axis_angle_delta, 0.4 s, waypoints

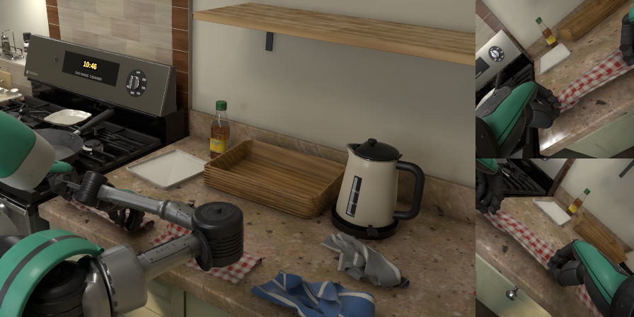R 467 64 939, 16 9 -98, 97 17 18, 0, tips 16 48 121, 25 55 126, 3 52 124, -13 48 121, -28 50 109. L 468 267 946, 18 -8 -98, -98 6 -18, 0, tips 17 -47 121, 23 -59 126, 4 -53 124, -12 -51 122, -28 -53 110. Base. Camera -308 -752 1638, 77 48 -42, 54 -84 4

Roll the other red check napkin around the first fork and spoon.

right position: -0.3 0.1 0.0; rotation: -0.13 0.99 -0.01 5.7; gripper: 1.1; thumb: -0.2 -1.5 0.3; index: -0.4 0.5 -0.1; middle: 0.0 0.9 0.1; ring: 0.0 1.2 0.0; little: 0.0 0.9 0.0
left position: -0.3 0.1 0.0; rotation: 0.09 1.00 -0.03 5.7; gripper: 1.1; thumb: -0.3 1.5 0.3; index: -0.2 -0.1 0.0; middle: 0.0 -0.8 0.2; ring: 0.0 -1.0 0.0; little: 0.0 -0.8 0.0
base: 0.0 0.0 0.0
